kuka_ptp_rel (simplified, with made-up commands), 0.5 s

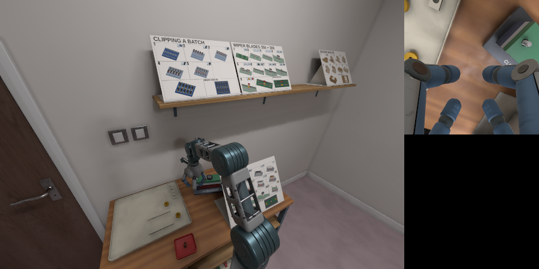R joints 54 -57 27 92 1 62 116, 577 -107 951, 0 0 -100, -38 -93 0, 49, tips 0 -33 158, 32 0 158, 0 35 158, -34 0 158. Torso joints 586. Base. Camera 21 121 1589, 80 -40 -45, -45 -89 0

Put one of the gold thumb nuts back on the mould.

PTP_REL {A1 -0.09, A2 -15.40, A3 0.92, A4 9.16, A5 0.15, A6 -10.35, A7 -18.91}
GRIP(39.0)
SET_thumb({thumb_x 0.0, thumb_y 3.9, thumb_z -0.2})
SET_index({index_x -1.3, index_y 0.0, index_z 0.4})
SET_middle({middle_x 0.0, middle_y -2.0, middle_z -0.3})
SET_ring({ring_x 2.6, ring_y 0.0, ring_z -0.3})
